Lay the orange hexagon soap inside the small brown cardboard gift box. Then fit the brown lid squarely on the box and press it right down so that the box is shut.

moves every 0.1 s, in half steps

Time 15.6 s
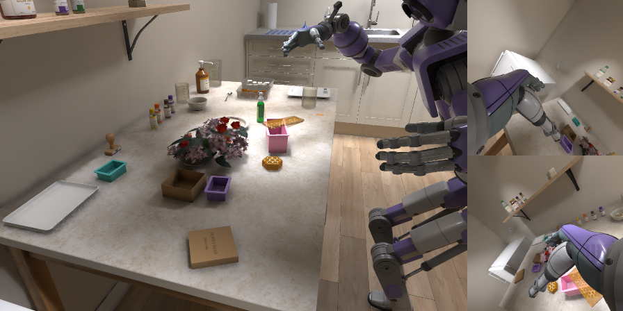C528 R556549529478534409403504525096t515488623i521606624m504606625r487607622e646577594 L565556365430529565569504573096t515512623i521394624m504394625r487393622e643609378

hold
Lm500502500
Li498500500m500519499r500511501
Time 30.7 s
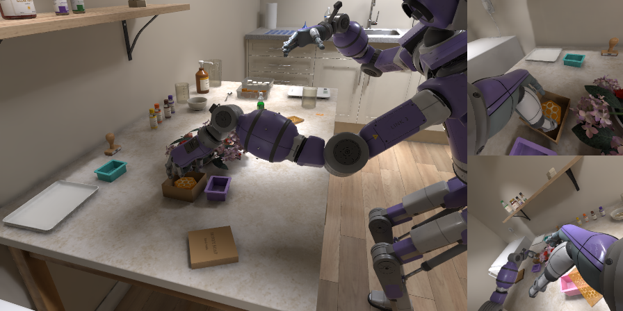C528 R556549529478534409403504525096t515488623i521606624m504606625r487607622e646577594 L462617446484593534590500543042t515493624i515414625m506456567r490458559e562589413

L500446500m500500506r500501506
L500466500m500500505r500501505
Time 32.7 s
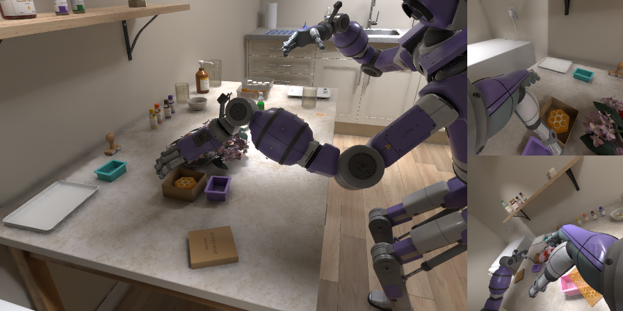C528 R556549529478534409403504525096t515488623i521606624m504606625r487607622e646577594 L466607437468586541583505555096t515532610i521374610m504372610r488374608e567593404

L527490451519474519500t500499501i500500501m500501501r500503503
L525494452517474518500i500500501m500501501r500501501
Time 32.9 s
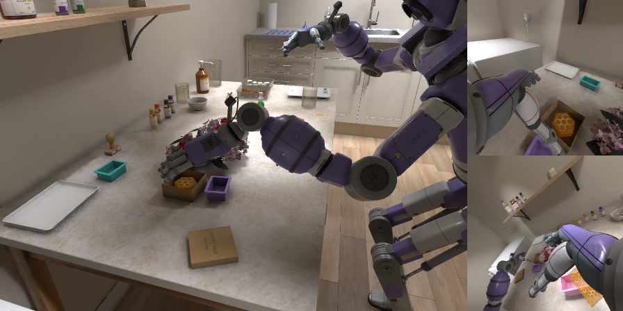C528 R556549529478534409403504525096t515488623i521606624m504606625r487607622e646577594 L469606432457580543577507564096t515532611i521374611m504374612r488375610e572597399

L525496454516472516500t500497503i500505504m500505504r500504503
L528498455515470516500m500505504e541528476
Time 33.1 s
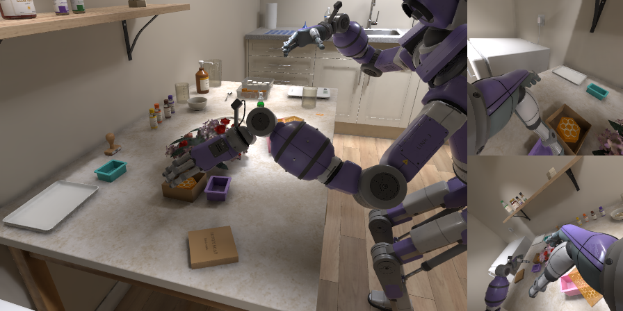C528 R556549529478534409403505525096t515488623i521606624m504606625r487607622e646577594 L472605427448574542569507572096t515530612i521377613m504376614r488377611e576601397

L526498456512470514500t500496503i500506505m500505504r500504504
L525500454512470514500m500504503
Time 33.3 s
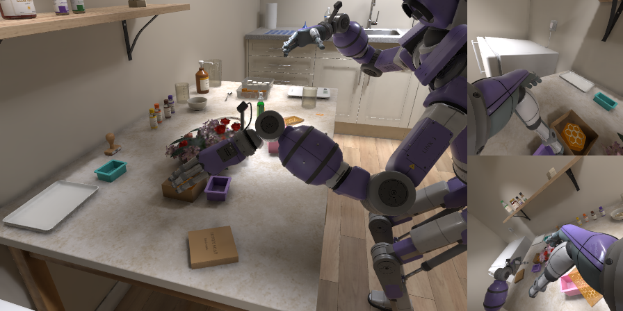C528 R556549529478534409403505525096t515488623i521606624m504606625r487607622e646577594 L474605422440569539560508579096t515528614i521380616m504379616r488379613e580603394

L525504454512468512500t500498501i500504503m500504503r500504503
L525504454509466509500t500498501
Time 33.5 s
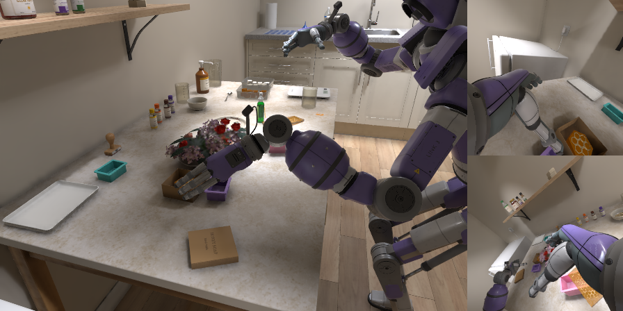C528 R556549529478534409403504525096t515488623i521606624m504606625r487607622e646577594 L477605417432565534550507586096t515527615i521382617m504381618r488381615e584607394

L525504454507464507500t500497502i500504502m500504503r500504502
L525506454505464505500t500496502
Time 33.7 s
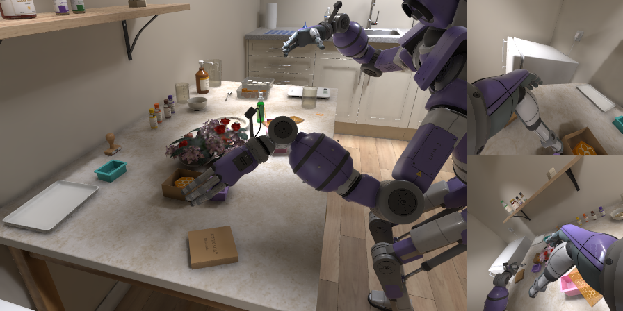C528 R556549529478534409403504525096t515488623i521606624m504606625r487607622e646577594 L479605412427563527538505592096t515525616i521384618m504383619r488383616e587609395

L524510454502462502500t500496502
L521512452502462498500i500503501m500501500
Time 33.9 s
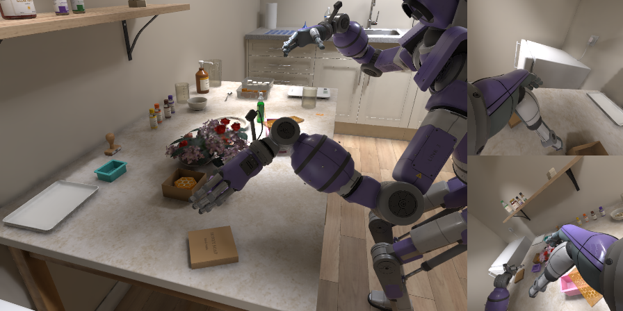C528 R556549529478534409403504525096t515488623i521606624m504606625r487607622e646577594 L482606406423562516524504597096t515522617i521385619m504385620r488384616e588611397

L522514454499464496500t500495502i500505502m500503500e498504510
L519516453497464492500t500500501i500499500m499500500e491498507
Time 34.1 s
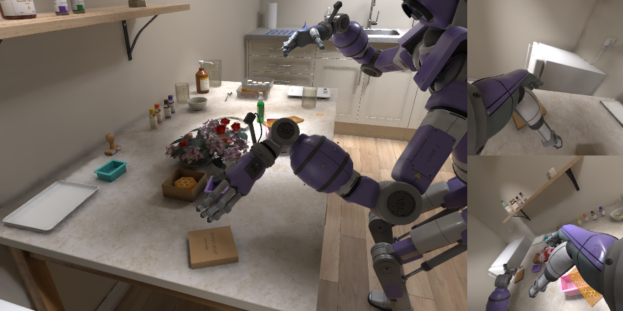C528 R556549529478534409403505525096t515488623i521606624m504606625r487607622e646577594 L484608401423563506512504599096t515520618i521388620m504386620r488384616e588612398

L517520451496464488500t500499501i500499500m500500501
L513528454496466486500t500502499i500497499m500499500
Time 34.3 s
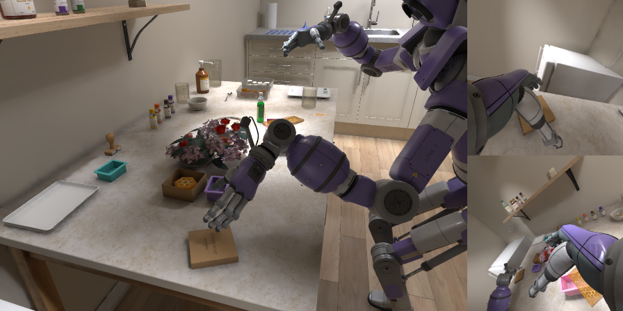C528 R556549529478534409403505525096t515488623i521606624m504606625r487607622e646577594 L486610395426567496499505600096t515520619i521386619m504385621r488384616e587611399

L510534456496466484500
L503542463493468483500
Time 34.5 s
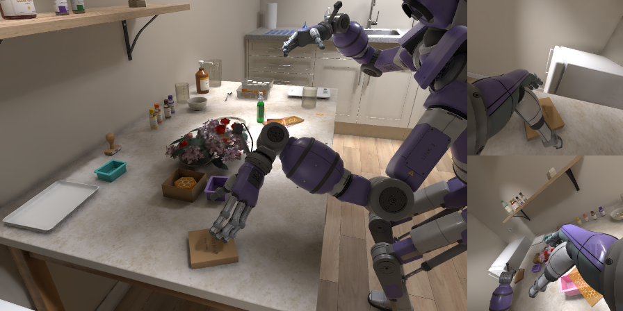C528 R556549529478534409403504525096t515488623i521606624m504606625r487607622e646577594 L487614390431571486487507599096t515521618i521385619m504385620r488384616e585611401

L496544472494474485500
L493542483496480486500t501500500
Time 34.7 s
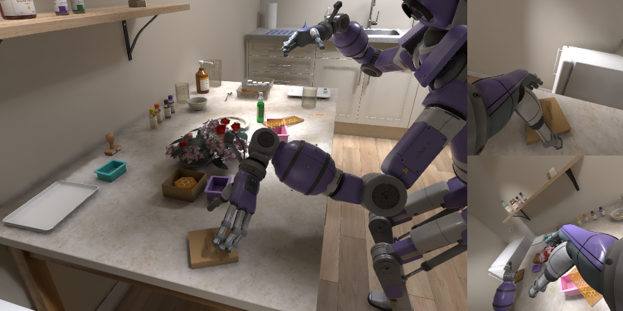C528 R556549529478534409403505525096t515488623i521606624m504606625r487607622e646577594 L487620387436574478479510597096t515521617i521385619m504385620r488384616e582610404

L493530491497486490500
L495516497
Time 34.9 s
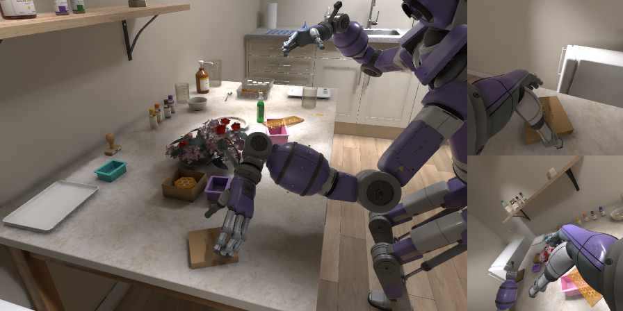C528 R556549529478534409403504525096t515488623i521606624m504606625r487607622e646577594 L486622387440576475475512596096t516521618i521385619m504385620r488384616e580609406

Lt499500500
Lt499500500
hold
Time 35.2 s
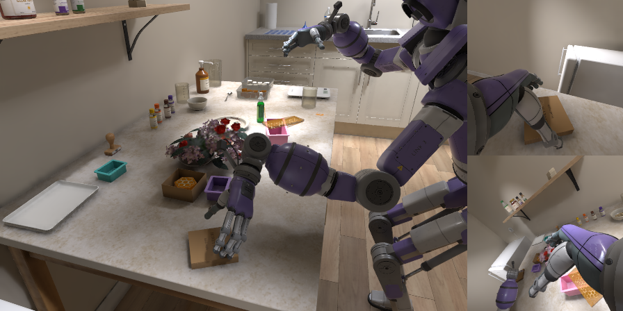C528 R556549529478534409403504525096t515488623i521606624m504606625r487607622e646577594 L486623387440576475475512596096t515521618i521385619m504385620r488384616e580609407

L498504500t500499501i500502501m500501501r500502501
L494514499501500494500t500497501i500503501m500501500
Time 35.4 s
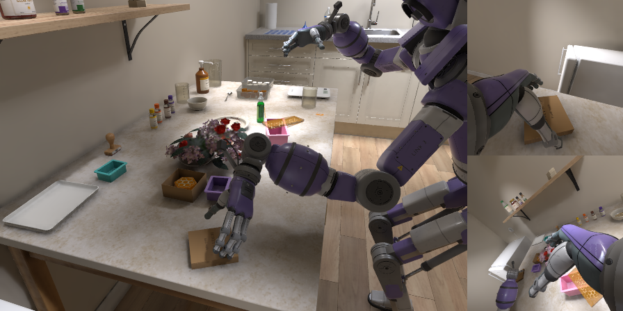C528 R556549529478534409403504525096t515488623i521606624m504606625r487607622e646577594 L486623387440576475475512596096t515521618i521385619m504385620r488385616e580609407

L491526497502500488500t500499501i500503501m500502501
L491530497502500488500t500499500m500501500r499502501
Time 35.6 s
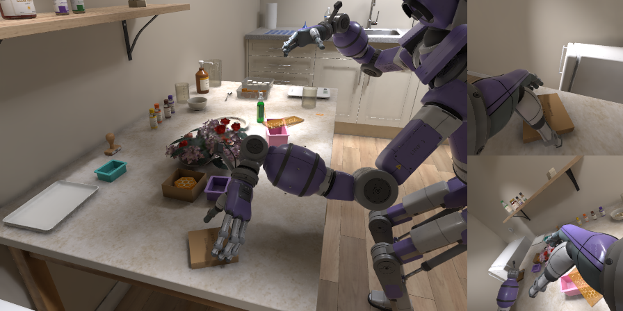C528 R556549529478534409403504525096t515488623i521606624m504606625r487607622e646577594 L485626386443578475475512596096t515519619i521388620m504386621r488386617e578608408

L495528497501500492500t500496501i500502501m500501500
L498516498t500491503i500504502m500502501r500501501
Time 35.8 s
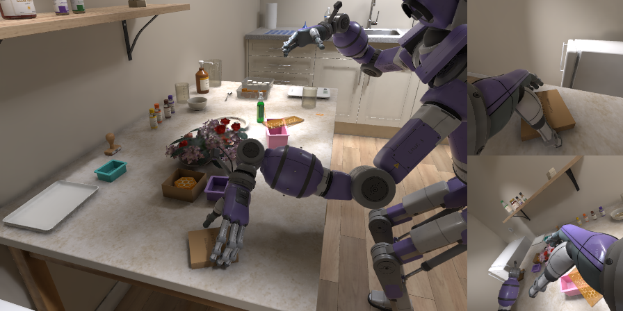C528 R556549529478534409403505525096t515488623i521606624m504606625r487607622e646577594 L485629386446580476476513596096t515518619i521389620m504387621r487387618e578608409

L500506500i500504502
Lt500503500i500498500m500500501
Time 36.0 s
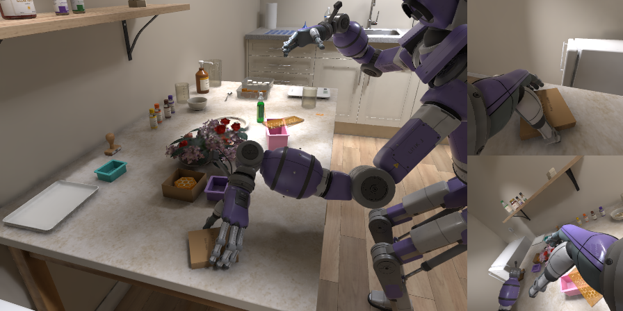C528 R556549529478534409403504525096t515488623i521606624m504606625r487607622e646577594 L485630386446581476476513596096t515513621i521392622m504388622r488387618e578608409

Lt500504499i500498499m500499500r500504503
Lt500498501i500501501m500501501r500506503
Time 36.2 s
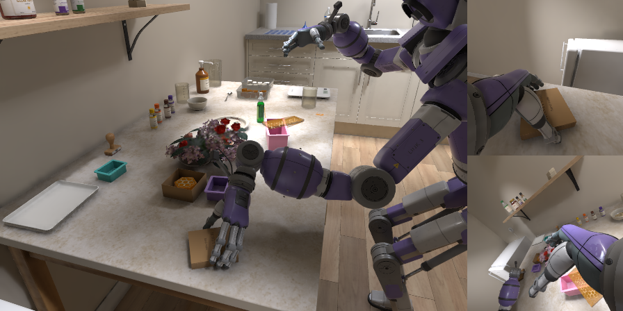C528 R556549529478534409403504525096t515488623i521606624m504606625r487607622e646577594 L485630386446581476476513596096t515516620i521389621m504388622r488388619e578608409

Lt500491503i500506502m500504501r500506503
hold
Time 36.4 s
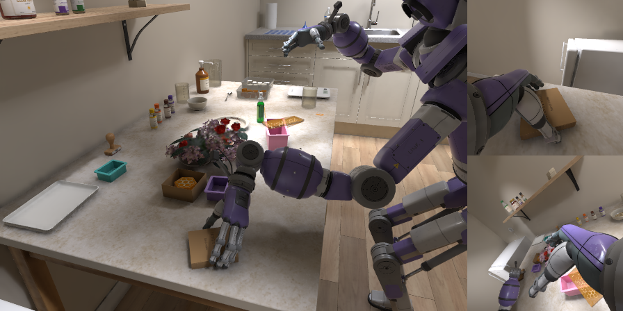C528 R556549529478534409403504525096t515488623i521606624m504606625r487607622e646577594 L485630386446581476476513596096t515512622i521392622m504389623r488392621e578608409

Lt500493502i500504502m500503501r500502501
Li500502501
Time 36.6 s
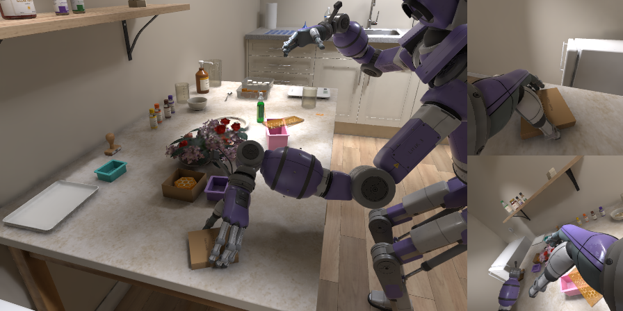C528 R556549529478534409403504525096t515488623i521606624m504606625r487607622e646577594 L485629386446581476476513596096t516509623i521395623m504392623r488393622e578608409

Lt499496501i500502501m500501501r500502500
Lt499496501i500503501m500502501
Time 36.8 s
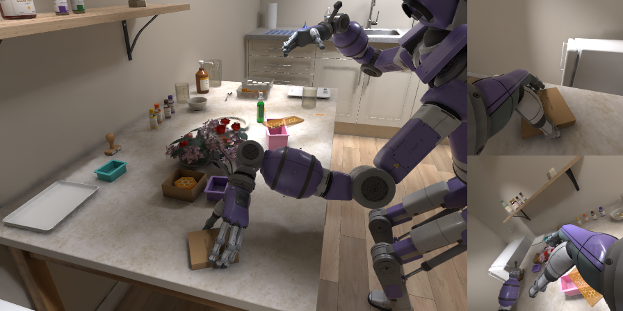C528 R556549529478534409403504525096t515488623i521606624m504606625r487607622e646577594 L485630386446581476476513596096t516508623i521396624m504392624r488394622e578608409

Lt499493502i500504502m500504502
Li500504502m500504502r500502501
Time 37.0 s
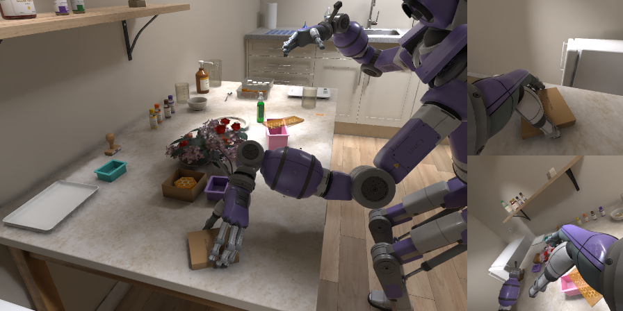C528 R556549529478534409403504525096t515488623i521606624m504606625r487607622e646577594 L485630386446581476476513596096t516507624i521398625m504393624r488394621e578608409

Lt499493502r500503501
Lt499489503i500507502m500509501
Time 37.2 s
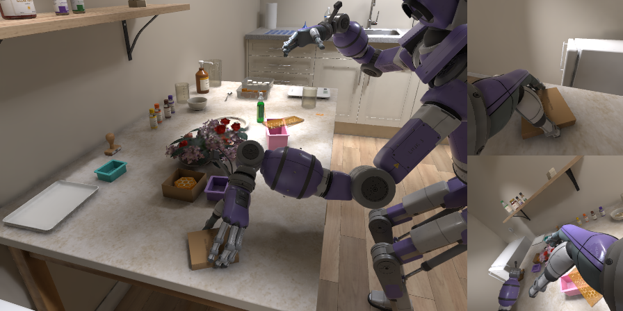C528 R556549529478534409403504525096t515488623i521606624m504606625r487607622e646577594 L485629386446581476476513596095t516507624i521399626m504394625r487394622e578608409

L498498500i500506501r500502500
L498492500t499488502
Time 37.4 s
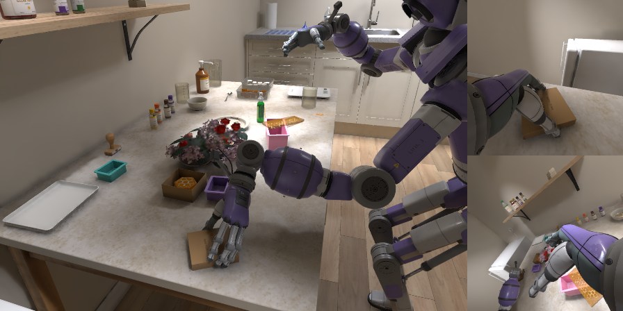C528 R556549529478534409403504525096t515488623i521606624m504606625r487607622e646577594 L485629386446581476476513596093t516507625i521403627m504395625r487395622e578608409

L498472502i500500499r500502501
L497448509500502500500i500496498r501504501e487486494
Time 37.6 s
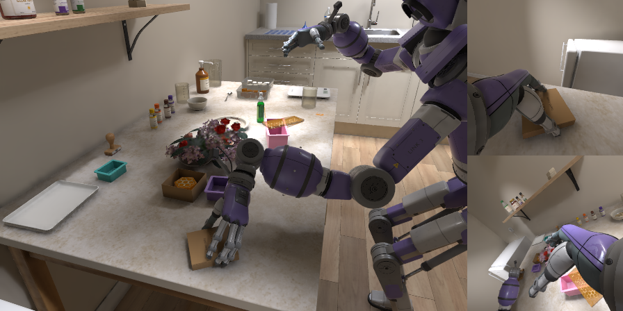C528 R556549529478534409403505525096t515488623i521606624m504606625r487607622e646577594 L485627386446581476476513596089t516505625i521408628m503395625r487394621e577607409

L493426523500508500500i500494498m501509500e483480494
L490420540500514500500e482482501
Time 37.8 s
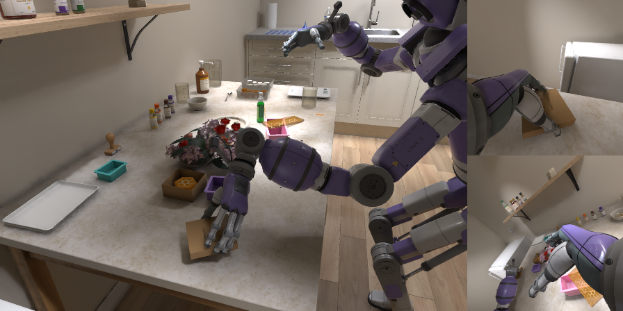C528 R556549529478534409403504525096t515488623i521606624m504606625r487607622e646576594 L484619388445581477478513597089t517505625i521407628m503395625r487395622e575605408

L485428561500522500500e481484511
L481444576500528500500e483488519
